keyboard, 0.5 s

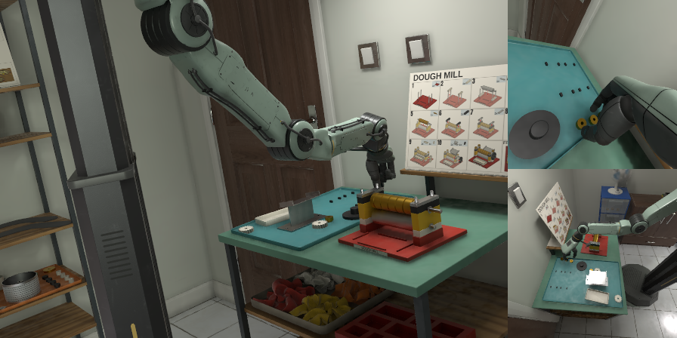R 331 474 1702, 1 100 1, 33 -2 94, 21, tips 19 28 149, 20 84 150, 8 52 90, -13 48 80. Base. Camera 1300, -3 20 98, 99 16 0

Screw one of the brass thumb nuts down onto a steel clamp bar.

> f2
